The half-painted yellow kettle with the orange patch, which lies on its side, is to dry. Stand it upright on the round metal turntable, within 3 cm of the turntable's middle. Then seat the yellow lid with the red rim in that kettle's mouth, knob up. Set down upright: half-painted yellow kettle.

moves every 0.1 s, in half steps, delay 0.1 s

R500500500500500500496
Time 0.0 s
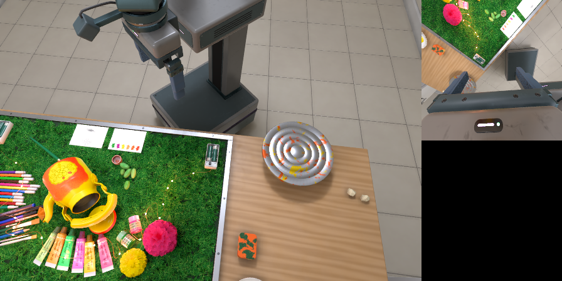C563 R478597337500600500440500580110e479509420

R493508493498500501500
R482520481496500505489
R466538463494500509500
R454554447491500511490
R445566436489500513500
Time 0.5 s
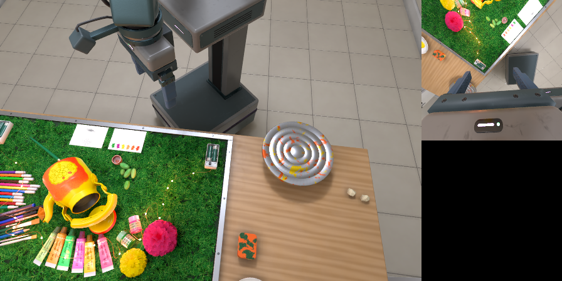C563 R473603332496600497440500580086e479511417

R441568434489500515491
R441568434489500515500
R442566433489500515490
R440568433489500515500
R441568434487500517490
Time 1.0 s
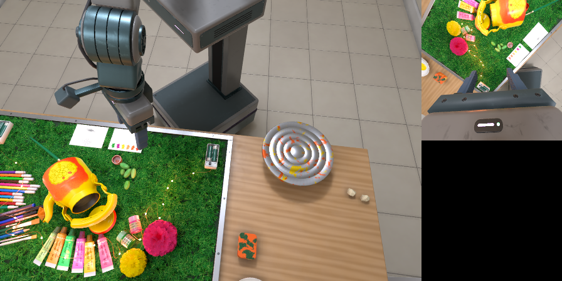C563 R458620315484598489440500580068e477522402

R441568434487500517500
R442566433488500514491
R442566433488500514500
R441564434489500515496
R452554446489500513500
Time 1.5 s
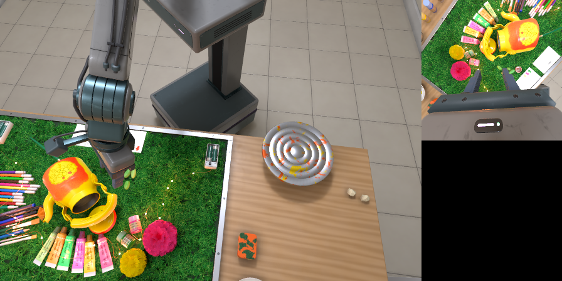C563 R444637298472594479440500580044e476539388

R464538460491500511500
R481520477
hold
hold
R498500501
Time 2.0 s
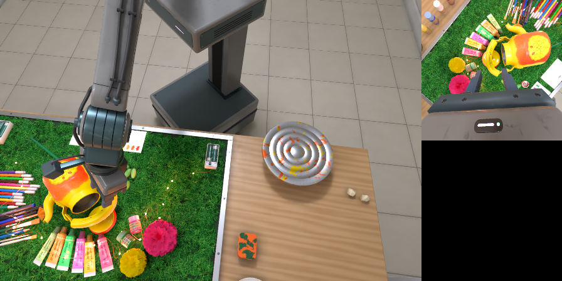C563 R437644291466591475440499580045e475551382

hold
R495512496
R491526487500502500495
R480552475
R473576465497502500500
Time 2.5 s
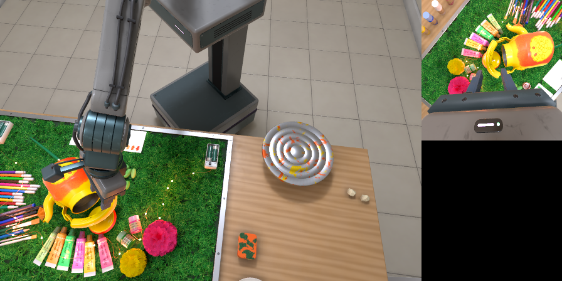C563 R436648289466591475441500581040e474553381

R468586466497502500500
R470578472
R479560481
R485540489
R492522496
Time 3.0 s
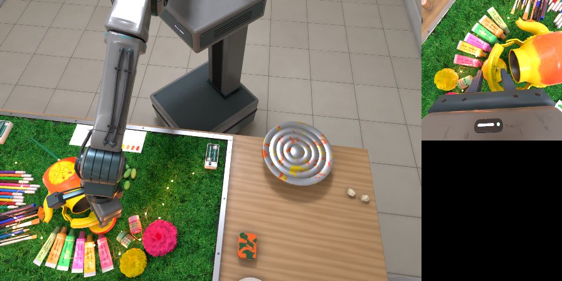C563 R429666282466591475442500581040e468574375

R496508498
hold
hold
R500500503500500500460
hold
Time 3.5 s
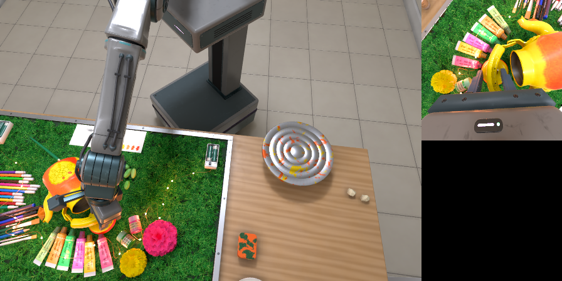C563 R429668282466591475442501581040e467578374

hold
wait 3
R495484503494500495500
R491468509487500489500
R483444517480500482500
R481432521475498476500
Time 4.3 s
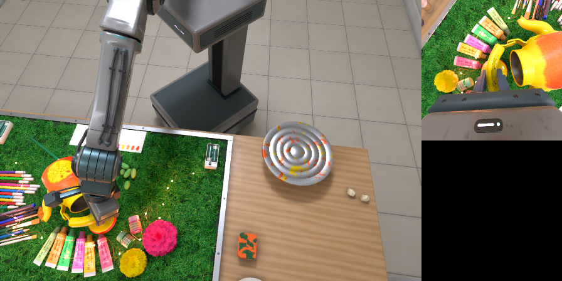C563 R428665283469591471442506581023e466572375

R477422523471498474500
R479420525470500472500
R480416524473500475500
R482412520477500477500
R489404515484498484500
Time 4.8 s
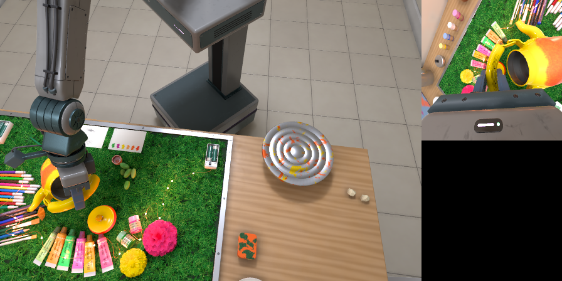C563 R423647288488585449446537576023e449547389

R499400513490498490500
R525408511
R554430513499500498500
R584452514
R602468516
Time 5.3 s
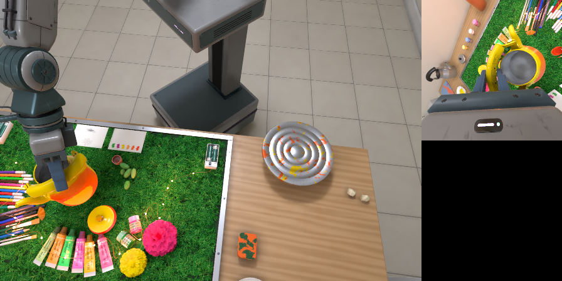C563 R426624292496581442449548572023e445533400

R610476517
R613480517
R613486517
R614490519
R614496519
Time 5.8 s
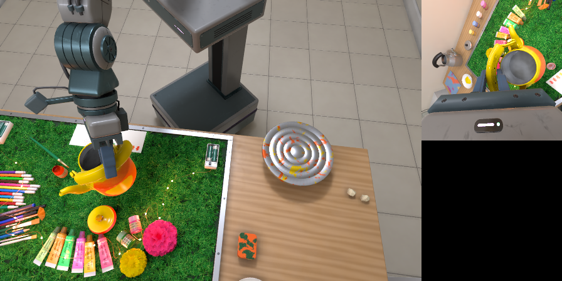C563 R454618296496581442449548571023e465523403

R614498519
R614500519
R613498517
R613500517
R613500517
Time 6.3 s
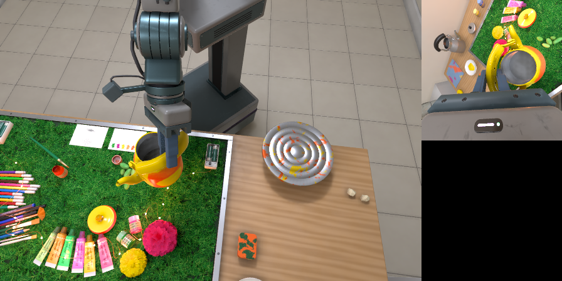C563 R483618301496582442449548572023e486519406

R614502519
R614500519498500501500
R614500519
R614500519
R614502519
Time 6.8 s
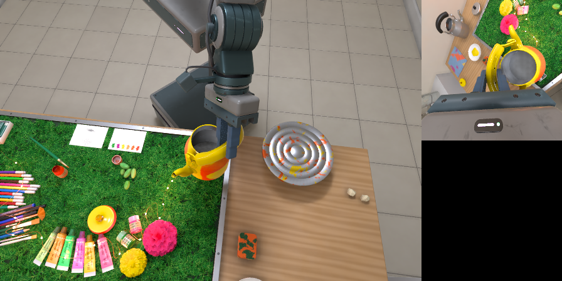C563 R512619305496581442449548571023e508521411

R613502517
R613504517
R613508517
R613514517
R612518519
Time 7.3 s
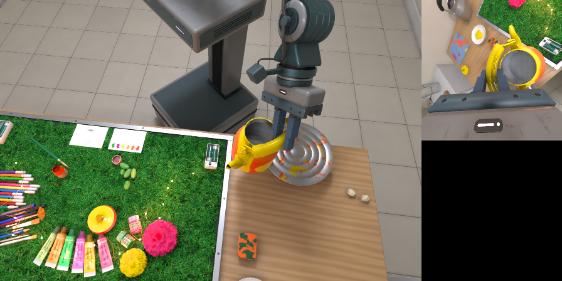C563 R541620310495581442449548572023e527527418

R610522520
R606522518
R584518514
R556512509
R525506504
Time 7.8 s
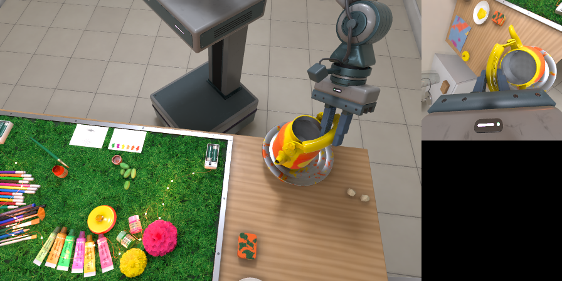C563 R568625315495581442449548572023e542538422

hold
R500498500
hold
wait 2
R498500501
R500504503
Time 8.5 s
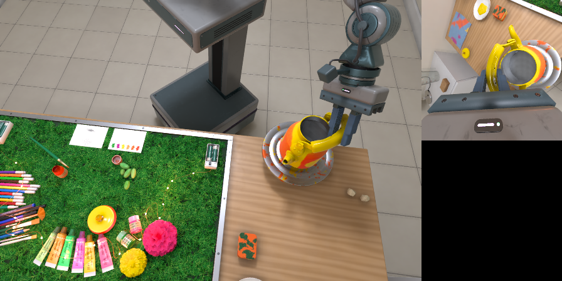C563 R571626315495581442449548572023e544540422

R498508504499500498500
R499510506
R498510504
R501510504502500499500
R500510503500500497500
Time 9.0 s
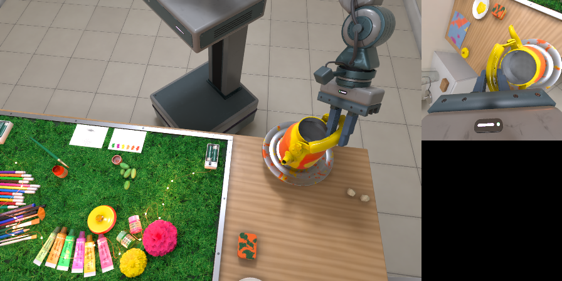C563 R571629316496581442450549571023e544540422

R498510504
R498510504
R499510506500500500500
R500510503
R498510501
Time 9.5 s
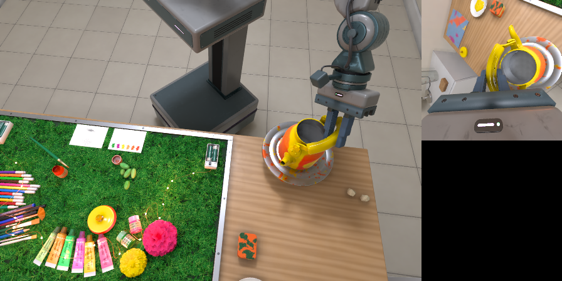C563 R571632316498581442451550571023e545541422

R500510500
R500498500
hold
hold
hold
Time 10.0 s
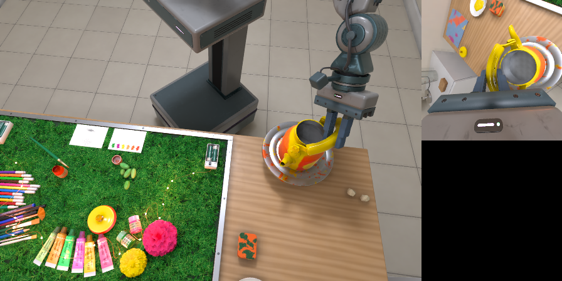C563 R571633316498581442451550571023e545541422

hold
hold
R498500501500500500510
hold
R498502504
R497494507
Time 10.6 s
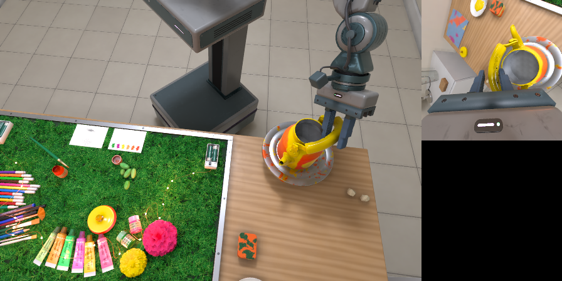C563 R571632316498581441451550571032e545541422

R495482513e487478507
R493468517e482468513
R491462519e480466514
R493474515e487476512
hold
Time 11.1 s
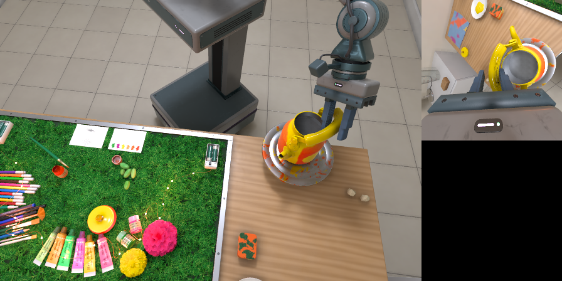C563 R569627320498581441451550571033e542536424

hold
R500498500500500500467
hold
R498500501
hold
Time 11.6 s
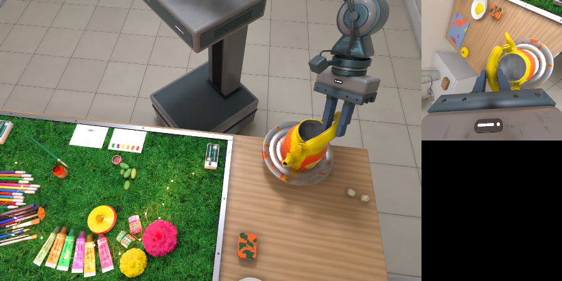C563 R569626320498581442451550571024e541534425

hold
R503506498503500505500
R507520493508498511500
R509534489516498518500
R508544487522498521500
R505546489523500518500
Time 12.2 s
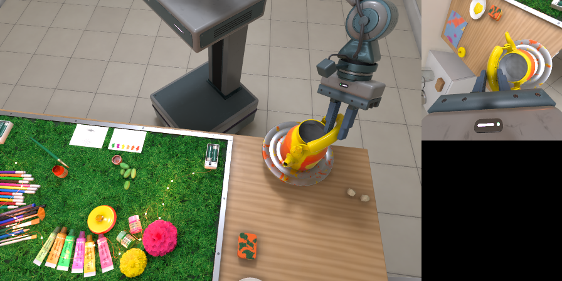C563 R571628319492584446447542573024e543539421

R501536494518500514500
R500522500510500510500
hold
hold
R498508501
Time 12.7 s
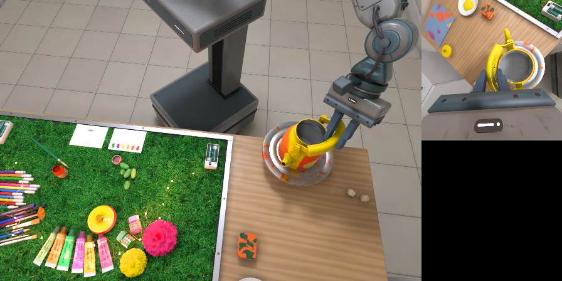C563 R571634317482588457442526577023e544548414

R498504501500502500510
R498504501500502500509
hold
hold
R498502501
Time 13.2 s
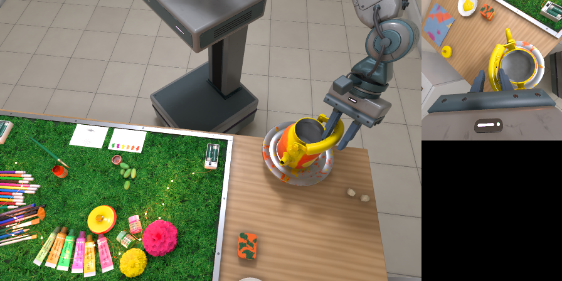C563 R571634317482588457443526578032e544548414

R499490506
R499476508
R498462511
R498462511
R500476507
hold
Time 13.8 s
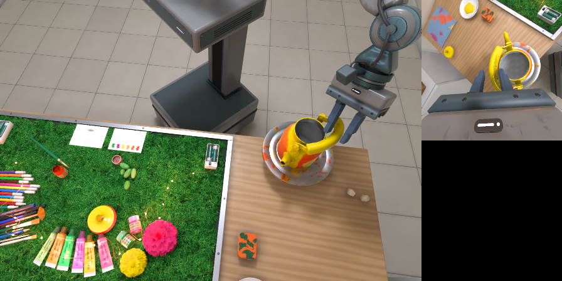C563 R571627319482588457443526578032e543543416

R500500500
hold
R500500500500500500468
R500500500
hold
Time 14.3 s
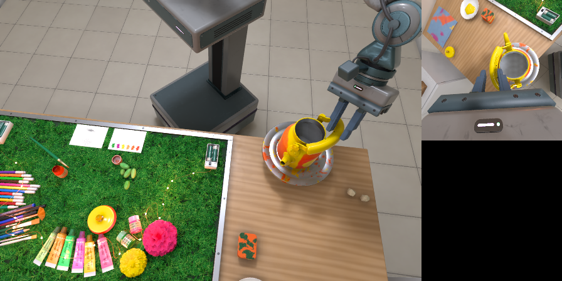C563 R571627320482588457443526578009e543543417

hold
R498502501
R501518502
R501534502502498499500
R501544502
R500542500
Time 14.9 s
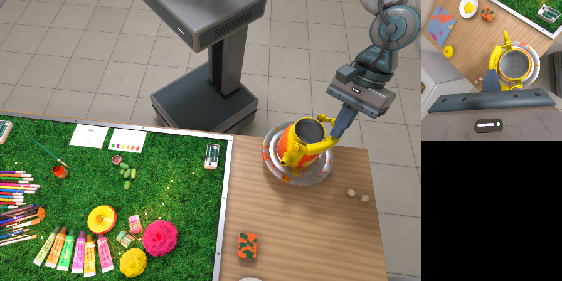C563 R571630320482589457443526578000e543544416

R500526500
hold
hold
hold
R485478496
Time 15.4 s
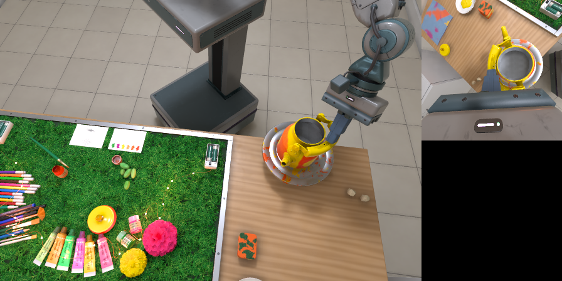C563 R572635320483589457443526578000e544547415

R465456493501498502500
R432454484502494503500
R407472480503488505500
R391488475503484505500
R385494474503484505500
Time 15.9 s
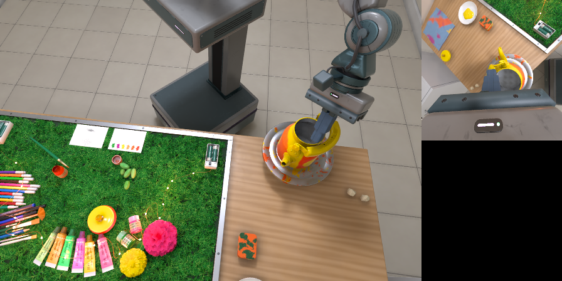C563 R557628316483589458437523574000e537539414

R385500477503484505500
R387508475503484505510
R388516474505484507507
R387520475505484507505
R389526476503484505500
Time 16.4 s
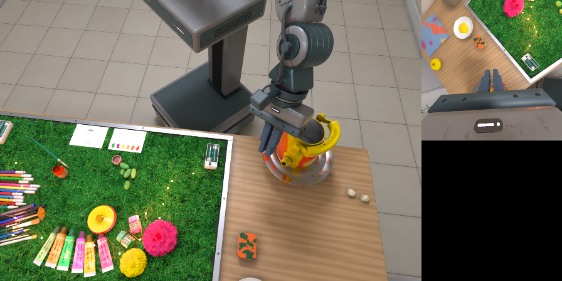C563 R528630309485590458426518565004e522531408

R389530476503484505503
R389532476503484505500
R389532476503484505504
R388532477503486505500
R388532477503486505503
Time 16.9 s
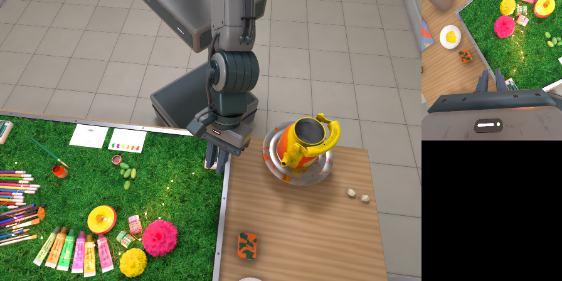C563 R500637303487590459417513554016e505532399

R390534477502484503500
R389532476501484504504
R389532476502484506500
R392532476503486505504
R390532477503486505500
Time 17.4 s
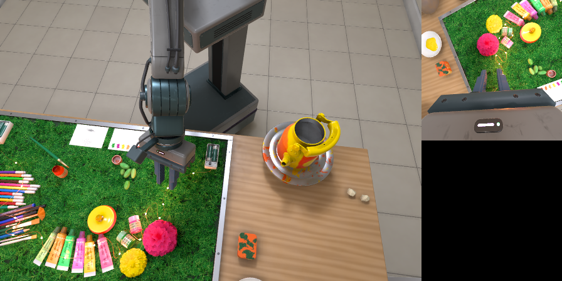C563 R472646297488590459410507543027e484537390

R389532476503484505503
R389532476503484505500
R389532476503484505504
R390532477501486504500
R396532478501486504500
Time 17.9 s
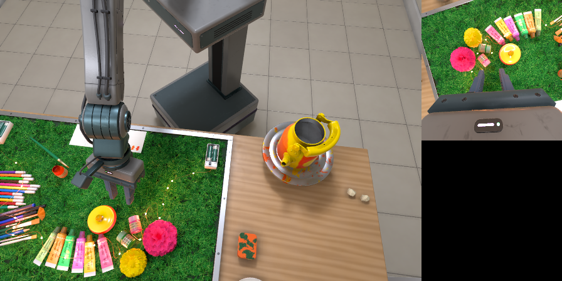C563 R444654290489591461405502530034e462548385

R416526482502488503500
R442516487502492503500
R471506494
hold
hold
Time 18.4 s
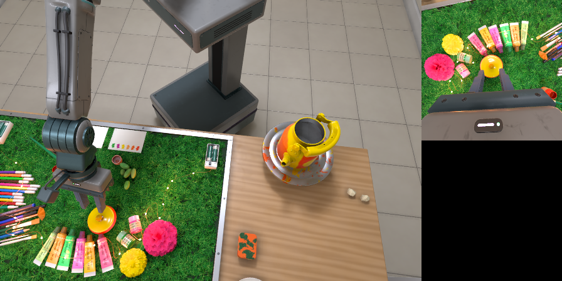C563 R428659287490592461403499523034e448559384

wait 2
R501512494
R500526490499498498500
R498544484
R496550481
R499544481
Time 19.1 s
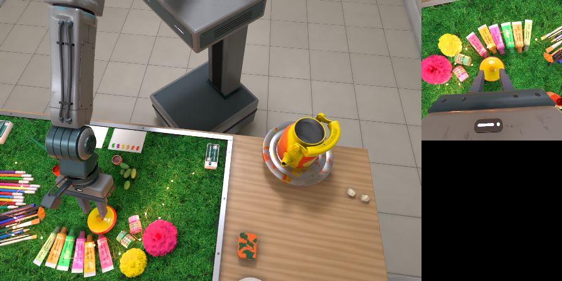C563 R428665284491591461403500523034e447564382

R500532486
R499518491
R498512494
hold
hold
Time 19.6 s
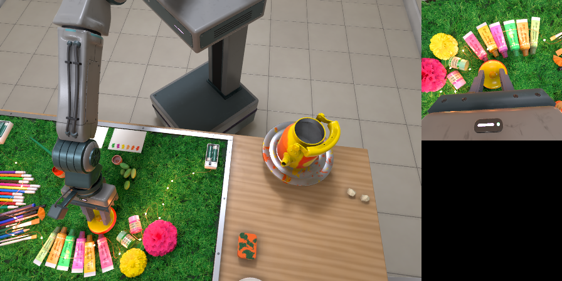C563 R428671281491591461403500523034e447573380

hold
hold
R500500500500500500466
hold
hold
hold
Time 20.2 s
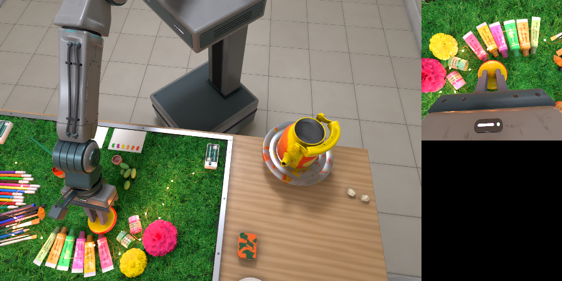C563 R428671281491591460403500523015e447574379

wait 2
R500478500
R501456502
R510428503
R524418510500498500500
R552424517
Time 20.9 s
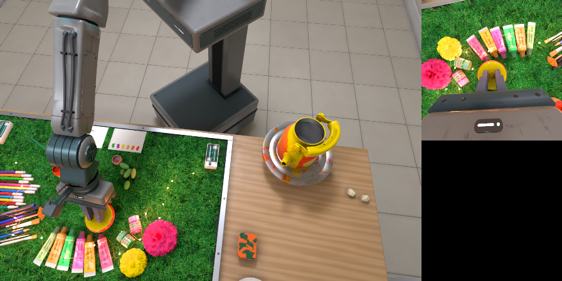C563 R428664282491591460403500523015e448567381

R577442526500496500500
R595458530500494500500
R599460532500494500500
R599462535502494499500
R600460534502494499500
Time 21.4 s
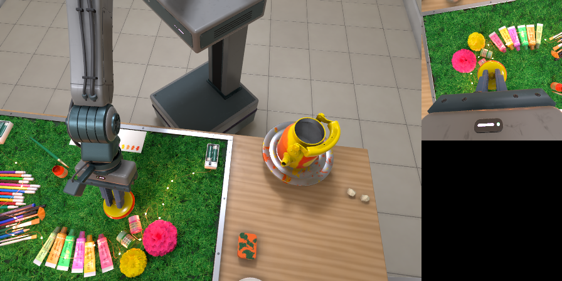C563 R447649288492591459402500519015e458548386

R599462532500494500500
R602460533500494500500
R602460533500494500500
R600460534500494500500
R599462532500494500500
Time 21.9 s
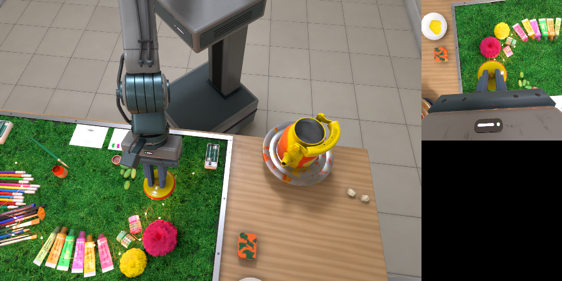C563 R473639297495591459401500514015e473534392

R600462534500494500500
R599462532501494502500
R600460534
R602460533502496499500
R602462533502494499500
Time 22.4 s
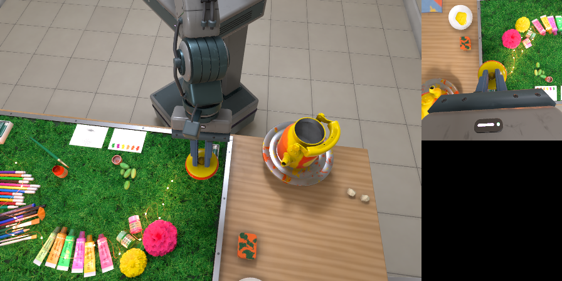C563 R498629305496591459400500509015e488525400

R600464534500494500500
R600466534500494500500
R603470534500494500500
R602478533500494500500
R605486533500494500500
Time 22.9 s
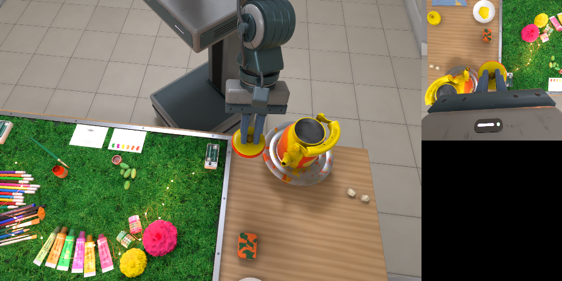C563 R524620314498591459400500504015e500520408

R606492535500494500500
R606500535500494500500
R603506534499494498500
R588516530499494498500
R566524524
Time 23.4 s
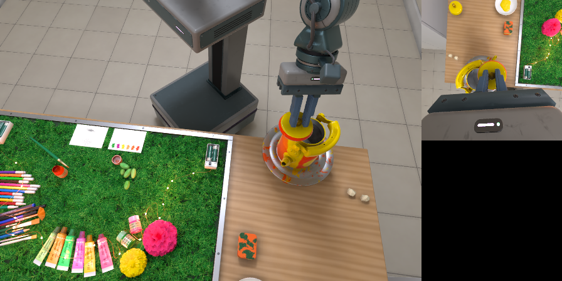C563 R551619323500591459400500499015e512522413

R535528512500498500500
R513526505
R500516500
hold
hold
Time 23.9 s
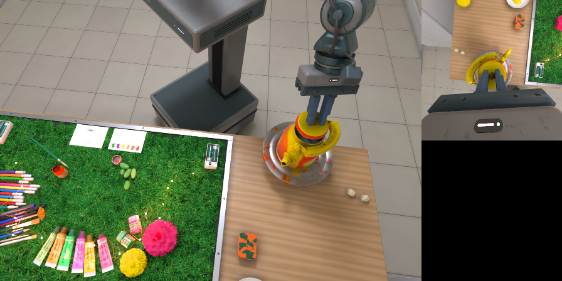C563 R560625326501591459400500497015e518525412

R500500500
hold
R503502500501500502500
R506506501504500502500
R507510500
R504512499501500502500
R501510502
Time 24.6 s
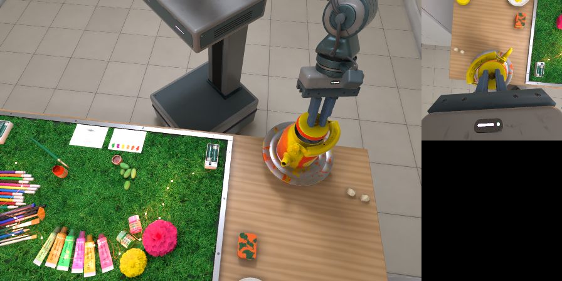C563 R561626326500592460400499497015e519526411

R501510502
R500512500
R500514500
R500512500
R498512501
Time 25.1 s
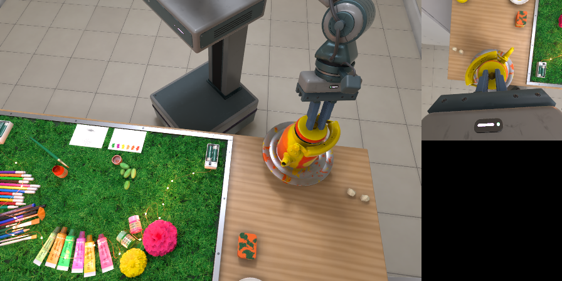C563 R561629326500592460400499497015e520528410

R498510501
R500510500
R501510502
R500500500
hold
